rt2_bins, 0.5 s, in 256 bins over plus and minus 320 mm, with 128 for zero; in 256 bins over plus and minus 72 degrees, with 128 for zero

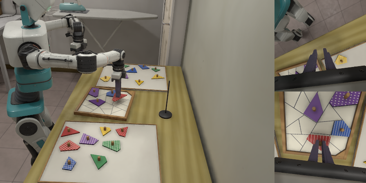R 496 -235 66, 0 0 -100, 53 85 0, 12. L 329 80 144, 0 0 -100, 66 75 0, 24. Base. Camera 120 -1442 832, 33 80 -51, 93 -36 4

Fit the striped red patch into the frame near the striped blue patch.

0 128 128 118 128 128 128 255 128 128 128 128 128 128 207 128 128 128
